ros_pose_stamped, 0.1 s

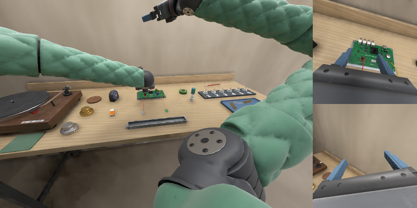R 492 -586 1315, 96 -27 -7, -22 -89 39, 110. L 559 -558 930, 58 -57 -58, -70 -71 0, 74. Camera 108 -80 1226, 50 -68 -54, -81 -59 0
right_pose: {position: {x: 0.4920, y: -0.5855, z: 1.3154}, orientation: {x: 0.731, y: 0.046, z: 0.643, w: 0.225}}
right_gripper: {position: 0.1100}
left_pose: {position: {x: 0.5594, y: -0.5582, z: 0.9302}, orientation: {x: 0.821, y: -0.338, z: 0.425, w: 0.173}}
left_gripper: {position: 0.0739}

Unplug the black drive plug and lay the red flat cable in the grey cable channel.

right_pose: {position: {x: 0.4923, y: -0.5857, z: 1.3152}, orientation: {x: 0.730, y: 0.047, z: 0.643, w: 0.226}}
left_pose: {position: {x: 0.5654, y: -0.5659, z: 0.9091}, orientation: {x: 0.822, y: -0.338, z: 0.424, w: 0.173}}
left_gripper: {position: 0.0339}
